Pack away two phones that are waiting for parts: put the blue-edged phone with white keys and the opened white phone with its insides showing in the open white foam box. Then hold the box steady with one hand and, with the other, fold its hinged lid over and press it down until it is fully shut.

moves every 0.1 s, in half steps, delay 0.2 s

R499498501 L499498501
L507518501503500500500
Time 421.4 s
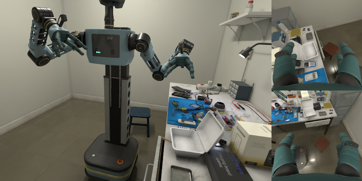C518 R429513418568566468458499409112t519434631i519566631m481566631r481434631e353528476 L553534426467556424412511546112t519566631i519434631m481434631r481566631e546554520

L518548498507498498500
R499500504 L532580495513496498500
L541600491515494498500
L546612491517494499500
L548618493520494499500
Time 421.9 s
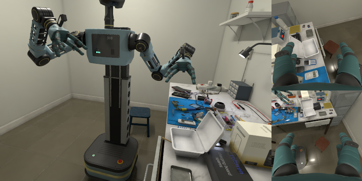C518 R429513418568566468458499409112t519434631i519566631m481566631r481434631e353528476 L558546425469560427411509545112t519566631i519434631m481434631r481566631e544554522

L548618493520494499500
L548618493520494496500
L548618493520494496500e506504484
L546618491520494496500e508506477
L544606491518494498500
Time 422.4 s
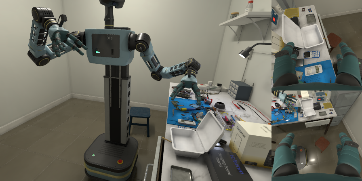C518 R429513418568566468458499409112t519434631i519566631m481566631r481434631e353528476 L568571423472570434410503543112t519566631i519434631m481434631r481566631e545555521

L537590493515494498500
L525562496
hold
L504510501
L500500503501498499500
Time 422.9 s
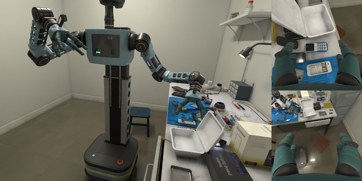C518 R429513418568566468458499409112t519434631i519566631m481566631r481434631e353528476 L576590421474576441408500540112t519566631i519434631m481434631r481566631e546555517

hold
L499498501
hold
L497504497
L489524482
L483544468
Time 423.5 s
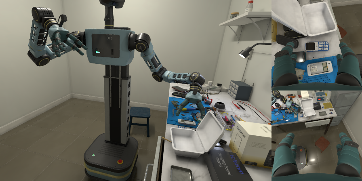C518 R429513418568566468458499409112t519434631i519566631m481566631r481434631e353528476 L576590421475577441408500539112t519566631i519434631m481434631r481566631e546555516

L479554461
L480552463
L483544468e489516471
L488536475
L492522485
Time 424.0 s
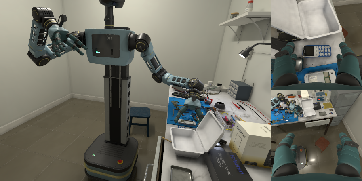C518 R429513418568566468458499409112t519434631i519566631m481566631r481434631e353528476 L572599414474577441408500540112t519566631i519434631m481434631r481566631e545558511

hold
hold
Lt500493500i500507500m500507500r500493500
Lt500493502i500505502m500505502r500495502
Lt500488504i500519505m500519505r500481505
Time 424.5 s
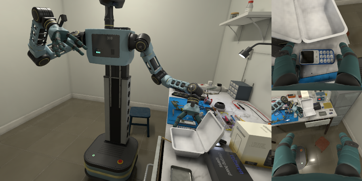C518 R429513418568566468458499409112t519434631i519566631m481566631r481434631e353528476 L571603411475577441408500539112t519565631i519435631m481435631r481565631e545559509

Lt500496500i500504500m500504500r500496500
Lt500500498i500500498m500500498r500504498
Li500496497m500494498
Lt500499499i500499498
Li500503499
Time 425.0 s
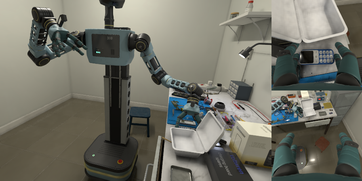C518 R429513418568566468458499409112t519434631i519566631m481566631r481434631e353528476 L571603411475577441408500539099t519558631i519442632m481440632r481562631e545559509

Lt500492501i500512502m500515502r500486503
Lt500481502i500528502m500534503r500468504
Lt500500499i500500499m500503500r500496500
Lt500499500i500503500m500505501r500494501
Lt500510499i500486498m500502499r500496499
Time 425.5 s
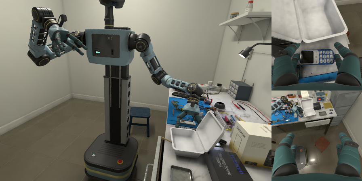C518 R429513418568566468458499409112t519434631i519566631m481566631r481434631e353528476 L571603411475577441408500539072t519546633i519458633m481444633r481558632e545559509

Lt500505499m500504499r500495499
Lm500505498
Lm500506499r500494499
Lm500506500
Lm500507500r500493500
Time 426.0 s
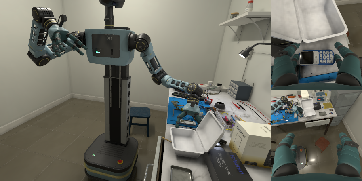C518 R429513418568566468458499409112t519434631i519566631m481566631r481434631e353528476 L571603411475577441408500539091t519554631i519447632m481442630r481558630e545559509

Lm500507501r500492501
Lm500508502r500492502
L497498503r500491502
L497496503m500509502
L499496504m500510502r500490502
L499496504r500490503
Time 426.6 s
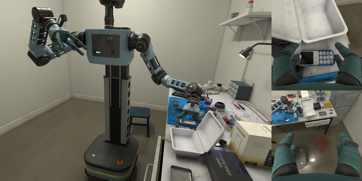C518 R429513418568566468458499409112t519434631i519566631m481566631r481434631e353528476 L571603411475577441408500539092t519554631i519446631m481442630r481557629e545559509

Lm500511503r500489503
hold
Lm500512503r500488503
hold
L499490504m500513502r500487502
L498480511m500514502r500487502
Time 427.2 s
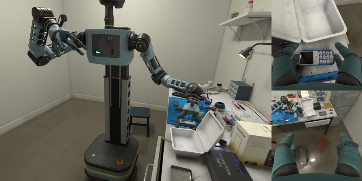C518 R429513418568566468458499409112t519434631i519566631m481566631r481434631e353528476 L571603412475577441408500539092t519554631i519446631m481443631r481557631e545559509

L500464524r500486502
L502448540m500515502
L489434547
L468428544t500502500i500498499r500487502
L453436527500490500500i500497500m500514503e476500538
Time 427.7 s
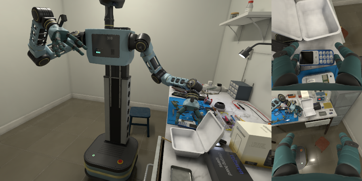C518 R429513418568566468458499409112t519434631i519566631m481566631r481434631e353528476 L571595417475577441408500539093t519554631i519446631m481443631r481557631e545557515

L451452506500476500500t500502500e464510524
L463470487500464500500e461518507
L478484474499456501500
L488494469499452501500
L493498469499452501500
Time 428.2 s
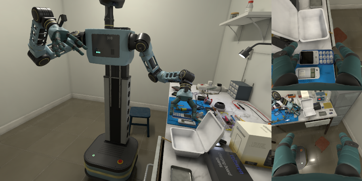C518 R429513418568566468458499409112t519434631i519566631m481566631r481434631e353528476 L563586417488577437402500519098t519557631i519443631m481443631r481557631e538559520

R500498503 L496498469500452500500
L496498469499452499500m500515502e458528466
L495498468499450499500
L495498468499450499500
L496498469500450500500e473518459
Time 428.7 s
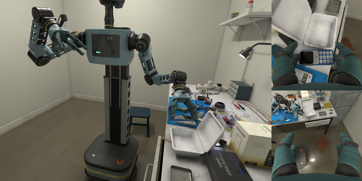C518 R429513418568566468458499409112t519434631i519566631m481566631r481434631e353528476 L563586410511577437402500482098t519557631i519443631m481443631r481557631e530564514

L499496469500452500500e575474490
L499496469500454500500e690404504
L496500472500456500500e747344481
L492508476499458501500e713332438
L491508475500456503500e639366403
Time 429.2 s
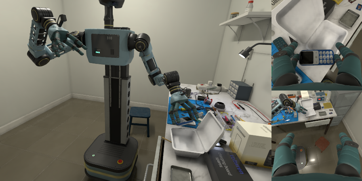C518 R429513418568566468458499409112t519434631i519566631m481566631r481434631e353528476 L563585403531576443412501452098t519557631i519443631m481443631r481557631e550554510

L492504471501452501500e572418393
L495498468500450500500e527462394
L497496468500450500500m500515501e501490402
L499496469500450500500e485506410
L497498468500452500500e475512412
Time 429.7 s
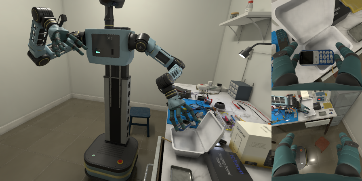C518 R429513418568566468458499409112t519434631i519566631m481566631r481434631e353528476 L562587397548576457434500425098t519557631i519443631m481443631r481557631e568537490

L497498468500452500500r500487503e467514415
L496498466500452500500m500515502e463514416
L496496466499452501500r500486503e457512420
L496496466499454501500e455510422
L495496470499460501500e456506432
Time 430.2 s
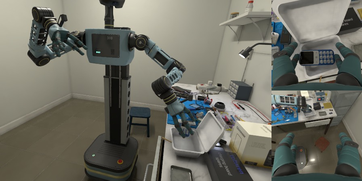C518 R429513418568566468458499409112t519434631i519566631m481566631r481434631e353528476 L562587390561576478465501406098t519557631i519443631m481444631r481558631e561540472

L496496477500468500500r500485502e465502446
L495496487
L498496496499492499500m500514503
hold
hold
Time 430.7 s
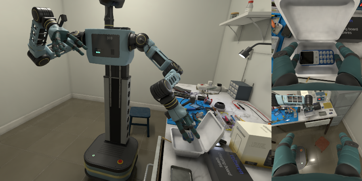C518 R429513418568566468458499409112t519434631i519566631m481566631r481434631e353528476 L562587385564577491486500401098t519557631i519443631m481443631r481557631e555540462

L497498503
Lr500485501
Lm500515502
hold
hold
hold
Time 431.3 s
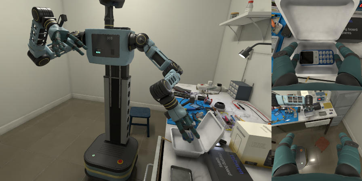C518 R429513418568566468458499409112t519434631i519566631m481566631r481434631e353528476 L562587385564576491486500401098t519557631i519443631m481443631r481557631e555540462

L499526501m500516502e497498494
L499552501t500502500i500499499m500514502r500487502e497494489
L499566501e495494487
L500560503i500499500r500488503e495496487
L500550503e494498489
L500538503t500503500i500497500m500510503r500491503e493500490
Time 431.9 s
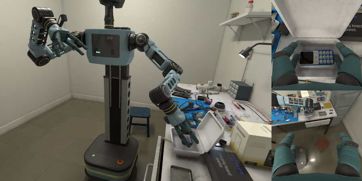C518 R429513418568566468458499409112t519434631i519566631m481566631r481434631e353528476 L562597385564576491486500401100t519559631i519442631m481443631r481557631e554540460

L497522503m500509503r500491503
L497510503t500502500m500508503r500492503
hold
Lm500507502r500493502
Lm500506502r500493502
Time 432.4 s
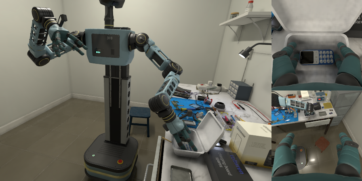C518 R429513418568566468458499409112t519434631i519566631m481566631r481434631e353528476 L562602385564576491486500401106t519561631i519440631m481443632r481558632e554540459

Lr500493502
Lm500505501r500494502
Lm500504501
Lr500495501
Lm500503500
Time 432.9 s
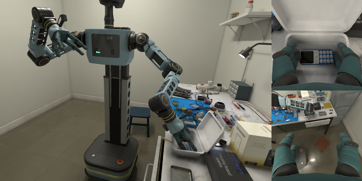C518 R429513418568566468458499409112t519434631i519566631m481566631r481434631e353528476 L562602385564576491486500401106t519561631i519439631m481442633r481559632e554540459

Lr500496501
Lm500502500
Lr500497500
Lm500501500
Lr500497500
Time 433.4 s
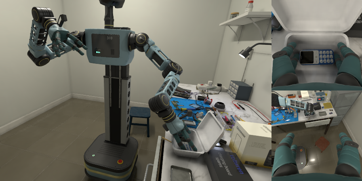C518 R429513418568566468458499409112t519434631i519566631m481566631r481434631e353528476 L562602385564576491486500401106t519561631i519439631m481442632r481559632e554540460

Lm500500499r500498500
hold
Lm500499500r500499500
hold
L499494501r500500501
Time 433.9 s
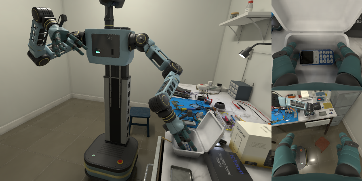C518 R429513418568566468458499409112t519434631i519566631m481566631r481434631e353528476 L562602385564576491486500401106t519561631i519439631m481441631r481559631e554540460

L499490501t500501500i500499500m500498500r500502500e503492494
L499480501m500497500e507484493
L500470503i500499500r500503500e512478492
L500454503r500503499e518468492
L500438503t500496500i500504500m500503499r500498499e524456489
